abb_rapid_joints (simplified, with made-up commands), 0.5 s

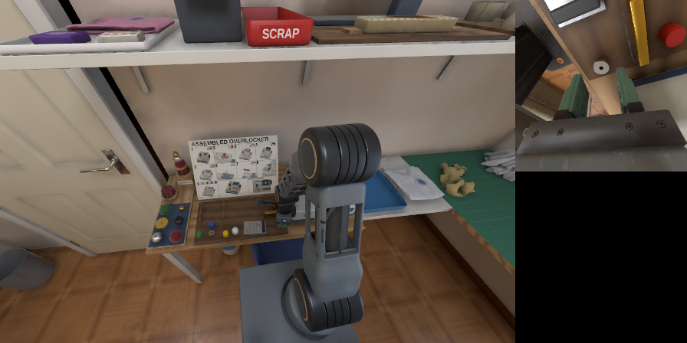R joints -1 22 139 -1 20 -74, 353 4 69, -1 -1 -100, 97 -23 -1, 40. Torso joints 521. Base. Camera 19 155 749, 68 -10 -73, -14 -99 0
MoveAbsJ [-1.0,21.7,139.0,-1.3,19.8,-74.3], v10, fine, tool0;
g_MoveTo 40.4;
Set_torso [520.9];
Set_base [0.0,0.0,0.0];

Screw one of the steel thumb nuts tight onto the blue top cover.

MoveAbsJ [-0.8,24.6,139.0,-0.1,16.4,-75.4], v30, fine, tool0;
